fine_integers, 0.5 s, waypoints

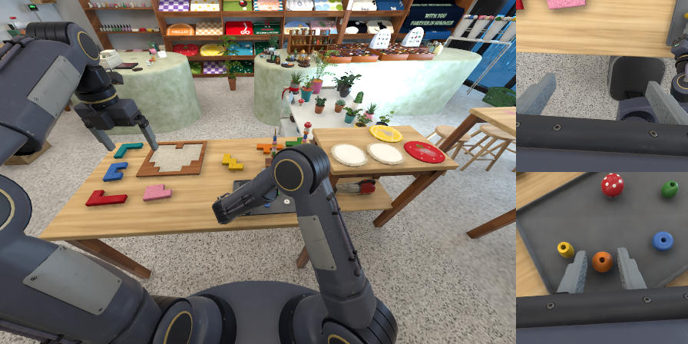R 487 37 25, 64 -30 -71, -42 -91 0, 36. L 433 343 377, 0 0 -100, 0 -100 0, 110. Camera 53 1 670, 69 -1 -73, -1 -100 0
48712,3692,2539,26959,-5942,11095,3628,43310,34267,37692,31407,3,-32,11000

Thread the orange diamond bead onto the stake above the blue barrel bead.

48714,3658,2182,26955,-5947,11089,1928,43293,34255,37703,31417,1,-15,11000
